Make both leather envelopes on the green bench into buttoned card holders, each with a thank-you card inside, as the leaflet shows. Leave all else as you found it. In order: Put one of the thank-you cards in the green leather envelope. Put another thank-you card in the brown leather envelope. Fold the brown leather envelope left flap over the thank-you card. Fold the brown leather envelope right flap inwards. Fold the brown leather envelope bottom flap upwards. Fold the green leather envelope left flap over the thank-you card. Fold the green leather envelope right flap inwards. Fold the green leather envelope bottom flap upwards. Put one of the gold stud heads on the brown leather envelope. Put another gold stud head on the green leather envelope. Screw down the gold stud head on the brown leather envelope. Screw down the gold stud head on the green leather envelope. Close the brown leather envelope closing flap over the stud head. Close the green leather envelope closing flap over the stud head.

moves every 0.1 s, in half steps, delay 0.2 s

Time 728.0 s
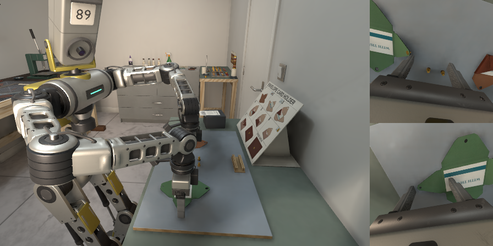C522 R500619380500600501506499600080e440554341 L506612433500600500506500600079e485539500

L491504450
L493510455
L497514463
L499524474
L500530483
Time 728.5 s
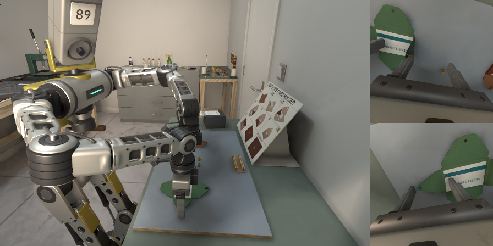C522 R500619380500600501506499600080e440554341 L505610422500600500506500600080e483541489

L501530492
L502524494
L501518498
R498504499 L500514500
R499494497 L500508500
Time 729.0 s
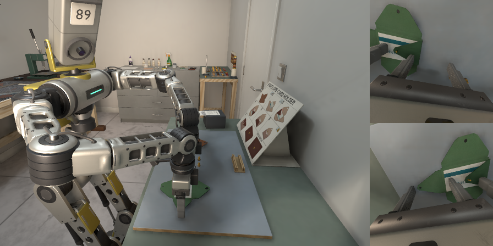C522 R500619380500600501506499600080e440554341 L505617417500600500506500600080e482545484

R496484492
R498478471
R496480447
R495486421
R492494412
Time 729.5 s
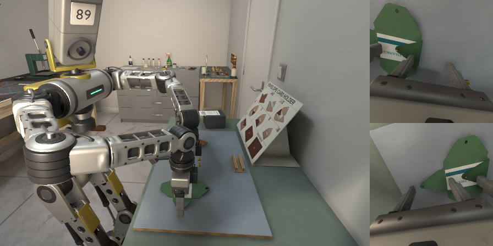C522 R499616378500600500506500600080e438553340 L505618417500600499506501600080e482546484

R493506425
R494516451
R497522480
R501522498
R503516510
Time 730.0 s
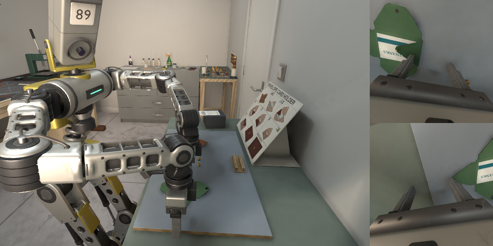C522 R498615359500600500507500600080e430553335 L505618417500600499506501600080e482546484

R502506511
R501494509
R501484509
R502478511
R501474515
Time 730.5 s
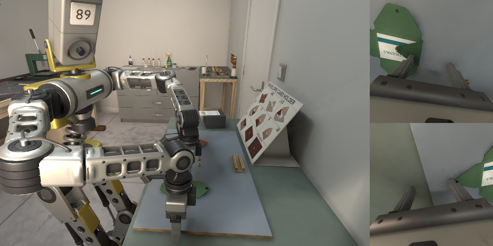C522 R498618360500600500507500600079e431554335 L505618417500600499506501600079e482546484

R501470522
R503472527
R503482537e512486507
R504492548
R503500555
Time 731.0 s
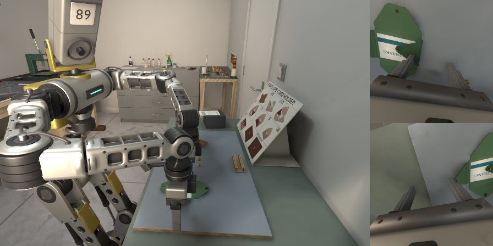C522 R498611363500600500507500600079e432551335 L505618417500600499506501600080e482546484

R503498550
R504502546
R503510544
R503520537
R502526529
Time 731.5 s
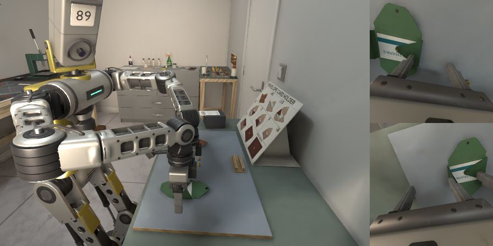C522 R499609376500600500507500600080e437550339 L505618417500600499506501600080e482546484

R502530518
R501528509
R501524503
R500520500
R501514498
